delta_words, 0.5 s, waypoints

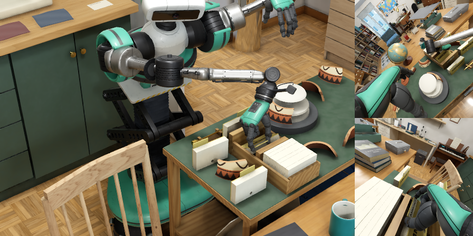R 242 1156 1506, 18 96 -23, -79 0 -61, 33, tips 16 14 125, 16 80 125, 6 44 66, -10 41 58, -21 40 53. L 319 912 1848, 0 100 0, -46 0 89, 96, tips 15 12 123, 21 -106 124, 4 -106 125, -13 -107 122, -28 -104 102. Base. Camera 1235, -1 57 82, 100 2 0

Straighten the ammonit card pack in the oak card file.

R left 23 up 24 away 29 tipleft 1 close 14t500510499i500491499m500501497r500501498l500501498 L right 0 ccw 1 B500500500
